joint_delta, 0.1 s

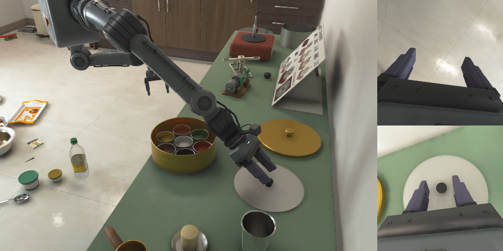R joints 22 99 -75 68 -4 -12 -44, 304 -935 721, 41 -67 -62, -85 -52 0, 49. L joints -3 -6 -27 97 3 -91 87, 385 3 535, 5 -16 -99, -89 44 -11, 94. Torso joints 218. Base. Camera -236 -1408 1352, 41 72 -56, 87 -50 0

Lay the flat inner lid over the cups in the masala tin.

R495464500454509510493460 L499500500501500500500500 B500500500
